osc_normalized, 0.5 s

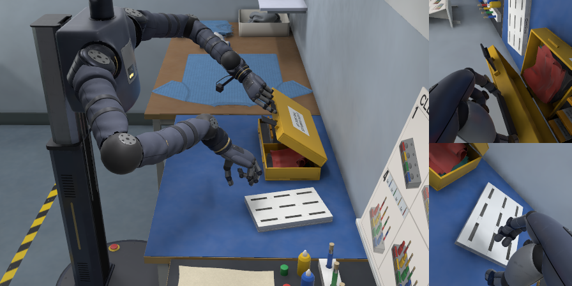R 478 -218 118, 0 0 -100, 98 20 0, 44, tips 15 18 124, 24 76 125, 6 77 125, -10 40 66, -21 39 59. L 576 155 192, 79 6 -62, -8 100 0, 44, tips 14 -6 124, 14 -85 125, 6 -45 63, -10 -43 56, -22 -42 51. Base. Camera 512 -1496 946, -8 87 -48, 100 8 -1

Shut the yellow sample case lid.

[0.000, 0.000, 0.000, 0.000, 0.000, 0.000, 0.09, 0.000, 0.000, 0.000, 0.000, 0.000, 0.000, 0.000, 0.000, 0.000, 0.000, 0.000, 0.000, 0.000, 0.000, 0.000, -0.133, -0.010, -0.178, 0.010, -0.001, -0.001, 0.40, 0.000, 0.000, 0.000, 0.000, 0.000, 0.000, 0.000, 0.000, 0.000, 0.000, 0.000, 0.000, 0.000, 0.000, 0.000, 0.000, 0.000, 0.000]
